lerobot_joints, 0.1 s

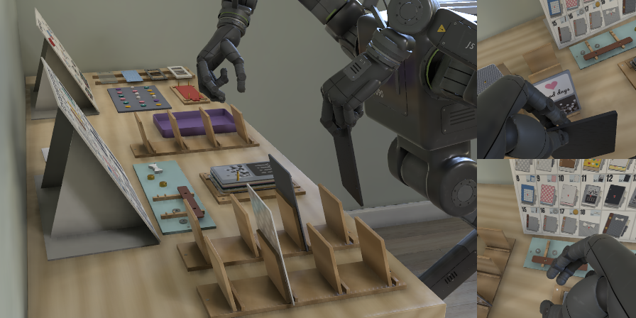R joints 147 27 -124 111 -68 34 -83, 467 33 213, -21 65 -74, 95 -6 -32, 26, tips 15 26 124, 23 67 126, 6 68 126, -10 40 66, -21 39 59. L joints 123 89 -80 133 104 -84 57, 339 279 200, -16 -33 -93, -98 -2 18, 0, tips 14 -40 125, 25 -51 126, 5 -54 125, -10 -41 58, -21 -40 53. Torso joints 189. Base. Camera 825 1296 531, -27 -90 -33, -96 29 0
{"right_j1.pos": 146.8, "right_j2.pos": 26.5, "right_j3.pos": -124.0, "right_j4.pos": 110.6, "right_j5.pos": -67.8, "right_j6.pos": 33.9, "right_j7.pos": -82.7, "right_grip.pos": 27, "right_thumb_x.pos": 14.8, "right_thumb_y.pos": 26.2, "right_thumb_z.pos": 124.1, "right_index_x.pos": 23.4, "right_index_y.pos": 67.3, "right_index_z.pos": 125.5, "right_middle_x.pos": 6.0, "right_middle_y.pos": 67.8, "right_middle_z.pos": 125.7, "right_ring_x.pos": -9.7, "right_ring_y.pos": 40.4, "right_ring_z.pos": 65.7, "right_little_x.pos": -21.2, "right_little_y.pos": 38.6, "right_little_z.pos": 59.3, "left_j1.pos": 122.5, "left_j2.pos": 89.2, "left_j3.pos": -79.6, "left_j4.pos": 133.5, "left_j5.pos": 104.0, "left_j6.pos": -83.7, "left_j7.pos": 57.1, "left_grip.pos": 0, "left_thumb_x.pos": 14.0, "left_thumb_y.pos": -40.1, "left_thumb_z.pos": 124.6, "left_index_x.pos": 24.6, "left_index_y.pos": -51.2, "left_index_z.pos": 126.0, "left_middle_x.pos": 4.9, "left_middle_y.pos": -53.7, "left_middle_z.pos": 124.9, "left_ring_x.pos": -9.6, "left_ring_y.pos": -40.8, "left_ring_z.pos": 57.6, "left_little_x.pos": -21.2, "left_little_y.pos": -39.9, "left_little_z.pos": 52.6, "t1.pos": 188.9, "forward.pos": 0.0, "left.pos": 0.0, "turn_left.pos": 0.0}

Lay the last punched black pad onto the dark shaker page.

{"right_j1.pos": 146.2, "right_j2.pos": 26.7, "right_j3.pos": -123.7, "right_j4.pos": 110.6, "right_j5.pos": -68.4, "right_j6.pos": 34.0, "right_j7.pos": -82.4, "right_grip.pos": 27, "right_thumb_x.pos": 14.6, "right_thumb_y.pos": 26.1, "right_thumb_z.pos": 124.0, "right_index_x.pos": 23.3, "right_index_y.pos": 67.7, "right_index_z.pos": 124.8, "right_middle_x.pos": 6.0, "right_middle_y.pos": 67.7, "right_middle_z.pos": 125.8, "right_ring_x.pos": -9.7, "right_ring_y.pos": 40.4, "right_ring_z.pos": 65.8, "right_little_x.pos": -21.0, "right_little_y.pos": 38.6, "right_little_z.pos": 59.3, "left_j1.pos": 129.6, "left_j2.pos": 76.6, "left_j3.pos": -88.2, "left_j4.pos": 137.4, "left_j5.pos": 100.7, "left_j6.pos": -79.4, "left_j7.pos": 73.6, "left_grip.pos": 0, "left_thumb_x.pos": 20.9, "left_thumb_y.pos": -81.6, "left_thumb_z.pos": 100.4, "left_index_x.pos": 18.6, "left_index_y.pos": -31.7, "left_index_z.pos": 116.7, "left_middle_x.pos": 5.1, "left_middle_y.pos": -36.5, "left_middle_z.pos": 114.7, "left_ring_x.pos": -9.8, "left_ring_y.pos": -40.9, "left_ring_z.pos": 57.3, "left_little_x.pos": -20.9, "left_little_y.pos": -40.1, "left_little_z.pos": 51.7, "t1.pos": 190.2, "forward.pos": -0.1, "left.pos": -0.1, "turn_left.pos": 0.0}
